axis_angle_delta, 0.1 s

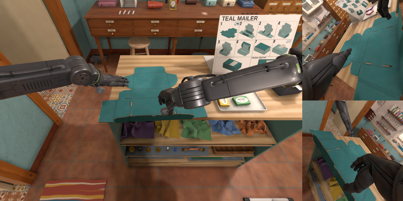R 460 -56 933, 1 1 -100, 91 40 1, 46, tips 12 10 105, 18 69 105, 3 69 105, -10 69 102, -23 71 92. L 549 159 916, -3 2 -100, -80 60 3, 24, tips 47 -87 62, 23 -120 82, 3 -129 85, -15 -121 82, -33 -101 74. Base. Head 0 50. Camera 131 0 1372, 64 0 -77, 0 -100 0

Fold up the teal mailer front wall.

right position: -0.2 0.8 -0.8; rotation: -0.10 0.26 -0.96 9.9; gripper: 4.6; thumb: 0.0 0.0 0.0; index: 0.0 0.0 0.0; middle: 0.0 0.0 0.0; ring: 0.0 0.0 0.0; little: 0.0 0.0 0.0
left position: 0.0 0.0 0.0; gripper: 2.5; thumb: 0.0 0.1 0.0; index: 0.0 0.0 0.0; middle: 0.0 0.0 0.0; ring: 0.0 0.0 0.0; little: 0.0 -0.1 -0.3
base: 0.0 0.0 0.0
